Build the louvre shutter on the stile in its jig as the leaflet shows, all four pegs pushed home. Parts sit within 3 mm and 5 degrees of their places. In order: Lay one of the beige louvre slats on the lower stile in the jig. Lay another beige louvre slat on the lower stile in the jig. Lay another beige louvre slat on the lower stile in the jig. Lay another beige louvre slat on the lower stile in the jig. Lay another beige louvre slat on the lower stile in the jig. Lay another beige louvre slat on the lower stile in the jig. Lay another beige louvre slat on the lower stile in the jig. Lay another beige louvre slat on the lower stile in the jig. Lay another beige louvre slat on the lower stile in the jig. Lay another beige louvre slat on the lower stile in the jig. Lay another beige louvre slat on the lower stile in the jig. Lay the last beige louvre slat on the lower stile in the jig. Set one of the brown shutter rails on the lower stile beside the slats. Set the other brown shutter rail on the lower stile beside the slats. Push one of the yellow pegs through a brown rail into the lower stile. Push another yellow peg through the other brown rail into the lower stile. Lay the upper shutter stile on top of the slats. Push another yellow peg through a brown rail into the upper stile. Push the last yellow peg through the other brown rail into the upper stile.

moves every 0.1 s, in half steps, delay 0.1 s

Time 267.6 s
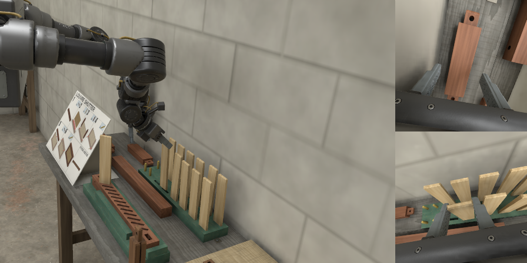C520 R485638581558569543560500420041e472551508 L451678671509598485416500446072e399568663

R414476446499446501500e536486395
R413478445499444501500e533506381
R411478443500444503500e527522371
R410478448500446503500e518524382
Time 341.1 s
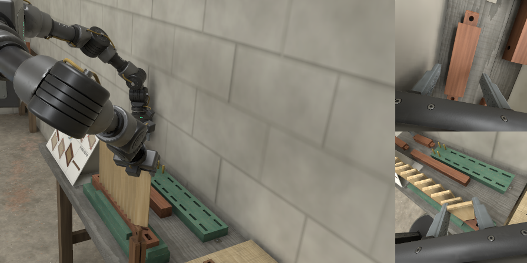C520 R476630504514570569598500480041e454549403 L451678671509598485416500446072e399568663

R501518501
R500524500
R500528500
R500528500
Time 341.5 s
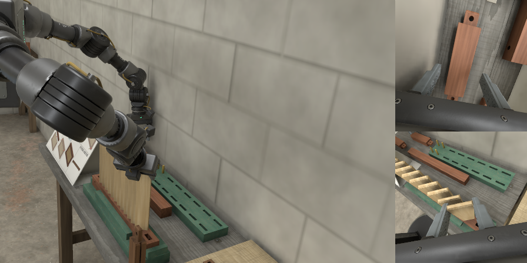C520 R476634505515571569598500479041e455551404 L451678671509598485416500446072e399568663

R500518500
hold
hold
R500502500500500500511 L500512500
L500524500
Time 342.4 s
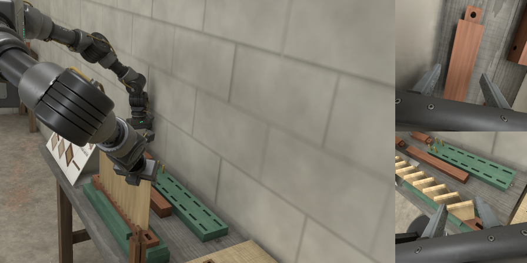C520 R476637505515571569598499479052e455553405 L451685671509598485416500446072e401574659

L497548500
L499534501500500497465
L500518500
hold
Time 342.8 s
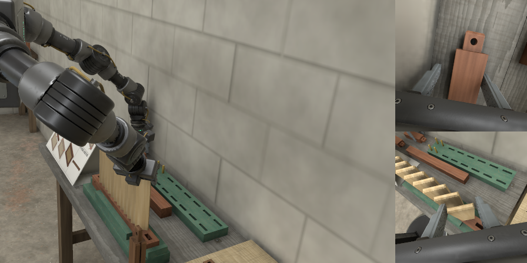C520 R476637505515571569598499479052e455553405 L450694671510598485416500446072e402585651

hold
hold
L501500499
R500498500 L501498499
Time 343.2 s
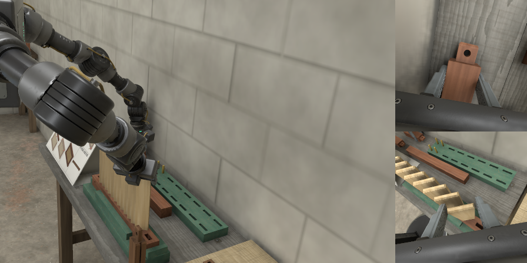C520 R476637505515571569598499479052e455553405 L450695672510598485416501446049e402586650

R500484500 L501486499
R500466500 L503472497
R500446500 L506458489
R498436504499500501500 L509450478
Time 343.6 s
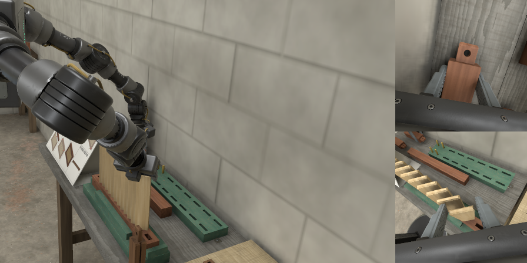C520 R476633505515571569598499479052e455551404 L451692671510598485416501446049e402583653

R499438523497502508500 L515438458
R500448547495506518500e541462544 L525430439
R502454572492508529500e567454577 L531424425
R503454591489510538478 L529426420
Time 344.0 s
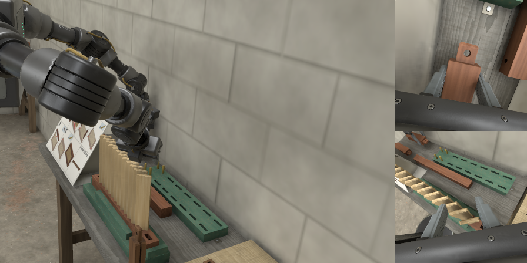C520 R476621511512573567597507476052e457545406 L454680662511598486416501446049e401571660

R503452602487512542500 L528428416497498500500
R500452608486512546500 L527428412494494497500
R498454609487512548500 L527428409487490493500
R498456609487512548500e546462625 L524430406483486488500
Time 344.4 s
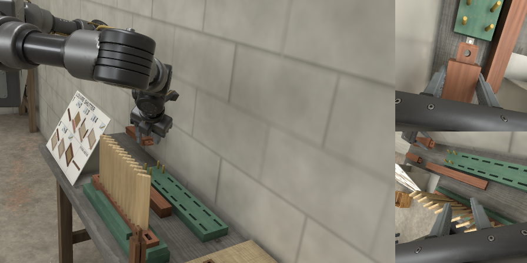C520 R476612531494579561589532467030e471535427 L460666645513598483418501443049e402561663

R498460609487514545500 L524432403478484485500
R498464612487512542500 L523432402475484482500
R498474612490510536500 L520434399472484477500
R498480606493506528500 L516438397468484472500
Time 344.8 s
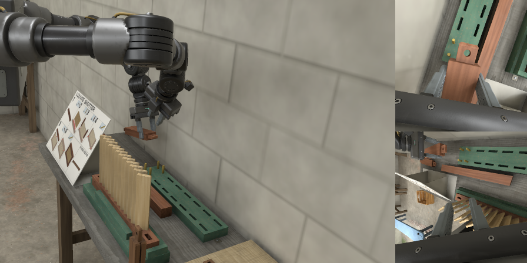C520 R476605553474579555572554457030e479530452 L465652626525592471424501435049e398557667

R499490583 L512440393467484468500
R498498557500502506500 L508442391466484466500
R498500527 L501444387464482462500
L492450387464482459500
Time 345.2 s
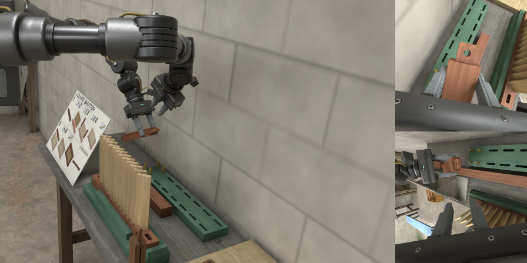C520 R476603568467578554566560454030e480531470 L467641605548576456432501426049e390561671

L482460391466484461500
R501500499 L476468402471486464500
L480478426478488474500
L487486452486492483500e488550484
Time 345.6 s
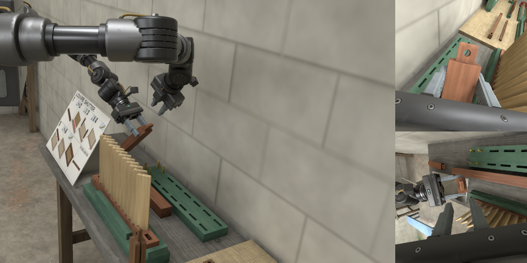C520 R476603568468577554566560454030e480532471 L464633584569551449441500420049e381576670

L494492476493496490500e497524491
hold
hold
hold
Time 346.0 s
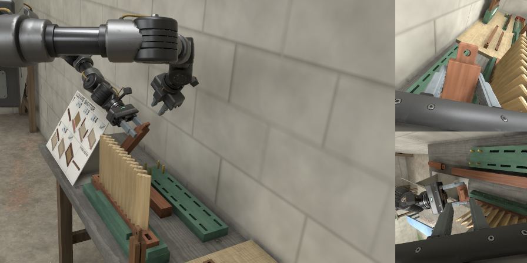C520 R476603568468577554566560454030e480532471 L463632580574544449443500418050e380583668

hold
hold
R494510503
R487520507e501506507
R480532514
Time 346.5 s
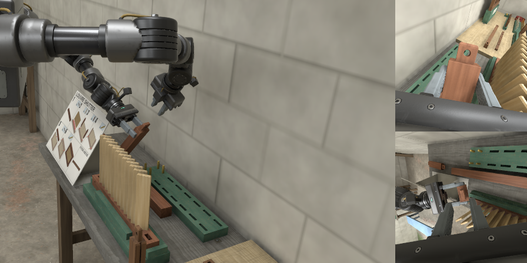C520 R476604568468577554566560454030e481532471 L462632580574545449443500418050e380583668

R477536516
R475542518
R475542518
R475542518501498499500
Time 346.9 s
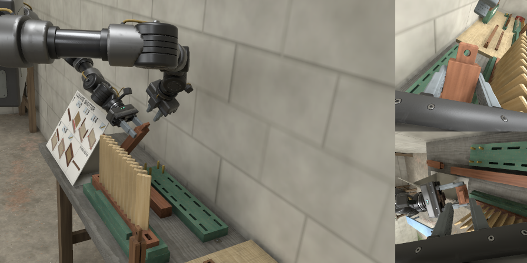C520 R472611571467577554566560454030e481536474 L462632580574545449443500418050e380582668

R475542518
R477540522
R482538525
R485534525
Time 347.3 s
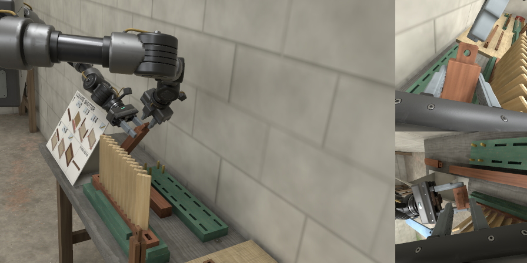C520 R467619575467577554566560455030e480542479 L462632580574545449443500418050e380582668

R490526518500500500470
R493514510
hold
hold
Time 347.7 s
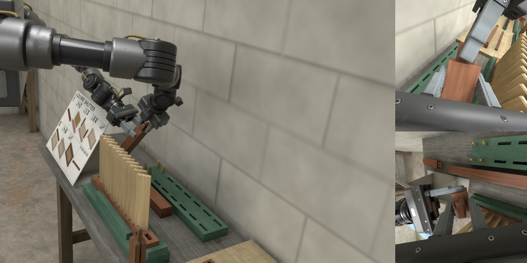C520 R465625579467577554566560455020e480546483 L462632580574545449443500418050e380582668

hold
R500500500
L500500500499500501522
hold
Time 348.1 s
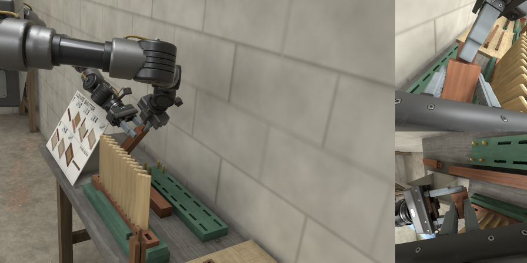C520 R465625579467577554566560455012e480547483 L462632580574545449443501418050e380583668

hold
L499500499
L497500500
L487494507
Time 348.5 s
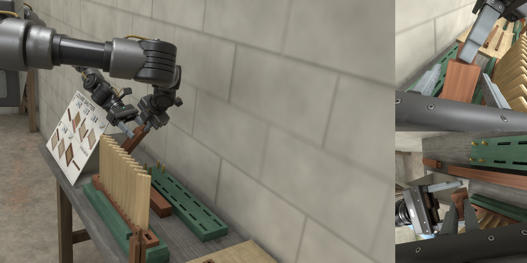C520 R465625579467578554567559455012e480547483 L463632580574545449443500418072e380582668

L474486516
R506494495500500500500 L452472534501502501500
R510490490500498497500 L436460552503502503500
R500490497503492492500 L440460573508504506500
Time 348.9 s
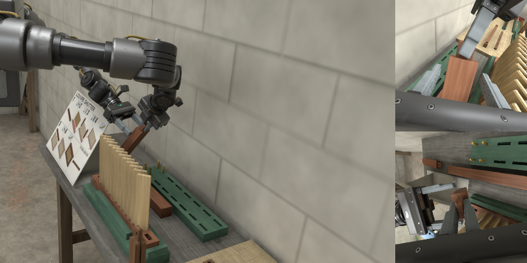C520 R465625579467578554567559455012e480546483 L458629583573545449443500418072e375580672

R476494509505486485500 L453468588514506512500
R448496524506472475500 L474488601518510516500
R431494529507460466500 L489506611521510519500
R423494529507452463500e485460563 L496524619523510522500e480438519
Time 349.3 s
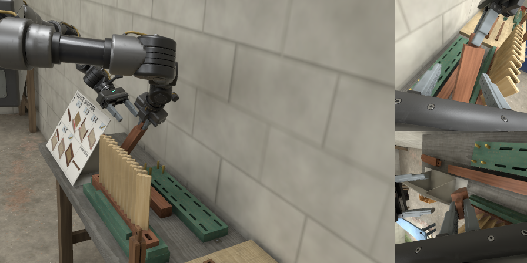C520 R462624580471580553577553463012e479544485 L448623599568554450440503420072e363566681

R424492525505450465500 L492534617523510522500e490448512
R426492518502446468500 L485544613525510523500
R426490512501444469500 L480550610526512522500
R428490505497444470500 L474552604526512522500
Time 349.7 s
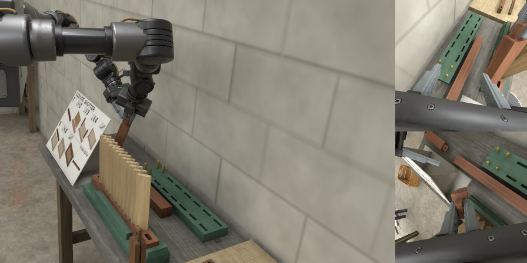C520 R447623585474585546595532495012e476535498 L447630622556570456434506425072e359556684

R429490501494446470500 L467556602528512523500
R429492492491446470500 L459558602526510525500
R431494485490448471500 L454558600526510525500
R447504476491456476500 L449558597528512523500
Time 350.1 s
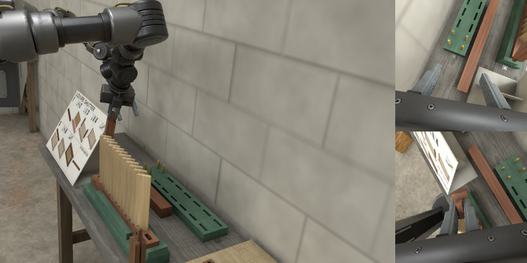C520 R433621586478592533595512531012e469526512 L441641643541585466427508432072e359553684

R466512469492466480500 L448558593528512523500e517492498
R488520470493478487500 L443558592528512523500
R502522476496488493500 L443558589528510523500
R507516487 L439560587525510523500
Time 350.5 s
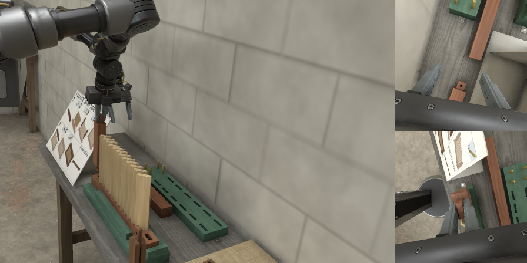C520 R425623581485596523585501553012e463521521 L430652662524595479421507439072e362552684

R503506494499498499500 L436560587523510522500
L434560584522510520500
R497498500 L431560581523510519500
L431560576522508518500
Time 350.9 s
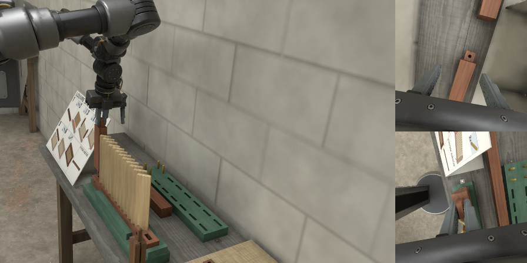C520 R426625579486597521584500555012e463522521 L418664679509599493416503446072e364555683

L437558567518508516500
L455550548514506512500
L472536529510504507500
L488520511
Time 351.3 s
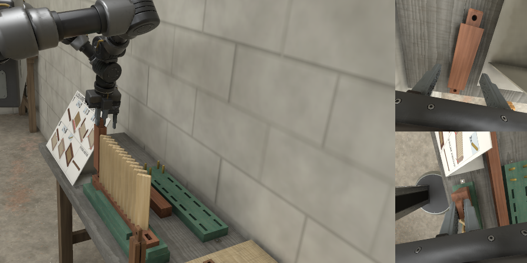C520 R426625579486597521584500555012e463522521 L406676693498600505413500451072e366561681

hold
L499500499501500501500
hold
hold
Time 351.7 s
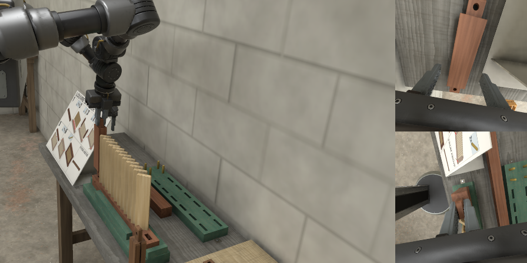C520 R426625579486597521584500555012e463522521 L404678694496600507412500452072e367562681

R504502493
R509504489
R507510490
R503518494
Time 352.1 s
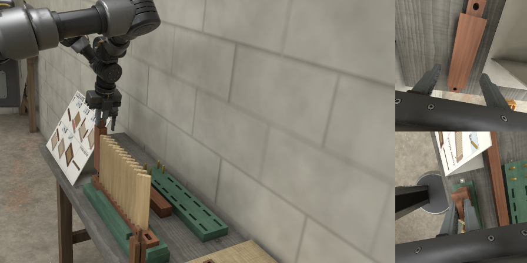C520 R426626578486597521584500555012e463522521 L404678694496600508412500452072e367562681

R500526497501500499500
R500532500e498524510
R500534500e498524510
R500530500e504530502
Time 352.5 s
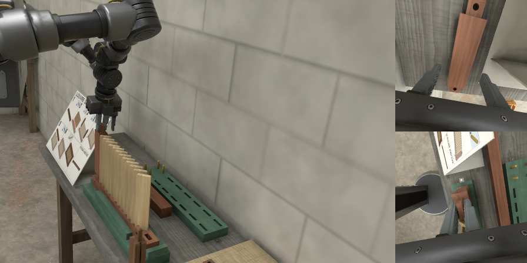C520 R427631578486597522584500555012e464526521 L404678694496600508412500452072e367562681

R501518499
R501506499
hold
hold
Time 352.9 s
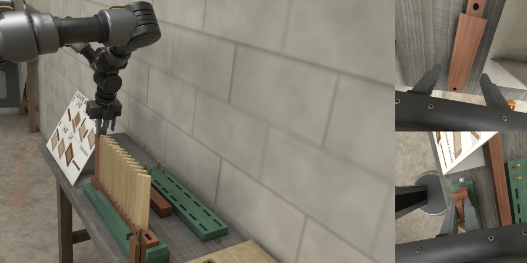C520 R427634578486597522584500555012e464530521 L404678694496600508412500452072e367562681

hold
R501506499500500500518 L500510500
L500524500
L499540501
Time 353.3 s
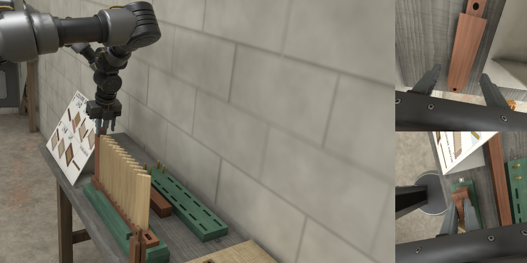C520 R427634578486597522584500555012e464530521 L404679694496600508412500452072e367563681

L498550504
L497558503
L496558501
L497548500
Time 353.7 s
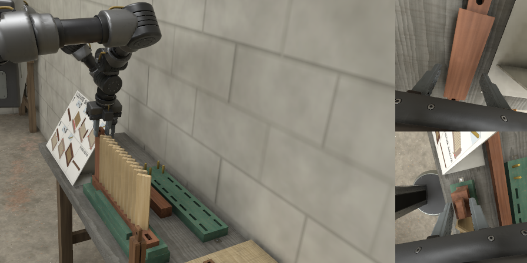C520 R427635578486597522584500555030e465530521 L404690695496600507412500452072e371569678

L499532501501500499465
L500516500
L500506500
hold
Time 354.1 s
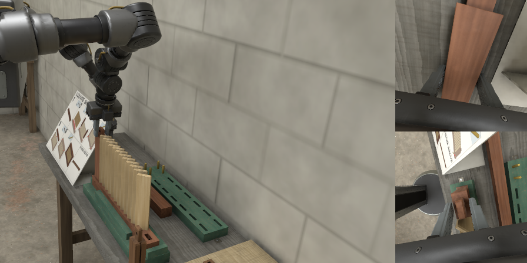C520 R427635578486597522584499555030e465530521 L403695695496600508412500452050e373575675

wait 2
R500498500 L500498500
R500484500 L500486500
R500464500500502500500 L501472499
R503434497501508504500 L509460492
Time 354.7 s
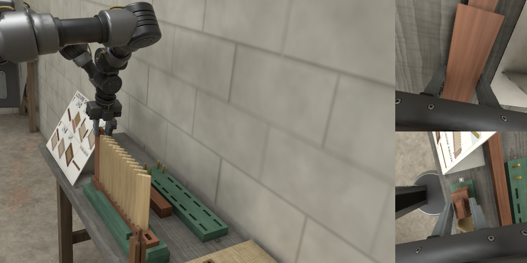C520 R427634578486597522584500555030e465530521 L403695695496600508412500452049e372575675

R509412492501518510500 L516456479
R529404484502536517500 L535448456497498500500
R549408476503550524500 L550442436494498497500e520460506
R562418472505558528500 L563438421489498494500e511460506
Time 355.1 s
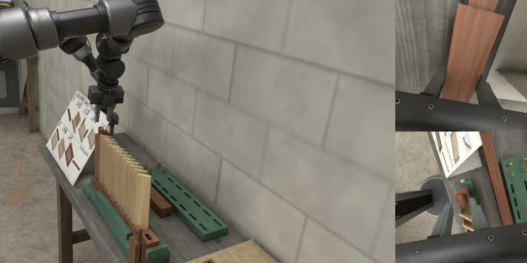C520 R429619577484596525590504544030e467520513 L406687691496600508413501451049e371569678

R567428472506560530500 L566438416483496488500e507466507
R570440475505560528500 L568440414478494485500
R576446478503562530500 L565440414476494484500
R580460483502562528500 L566442413475496482500
